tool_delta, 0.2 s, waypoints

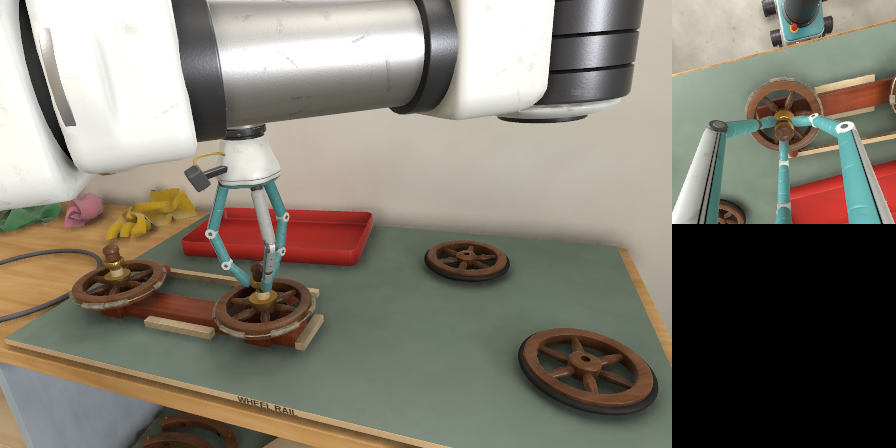R -123 309 564, 0 100 0, -46 0 89, 25, tips 0 -19 199, 17 10 199, -16 9 199. Base. Camera 415, -2 38 92, 100 6 0

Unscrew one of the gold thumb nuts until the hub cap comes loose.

R501500499500500502501t500499500i501501500m499500500 B500500500
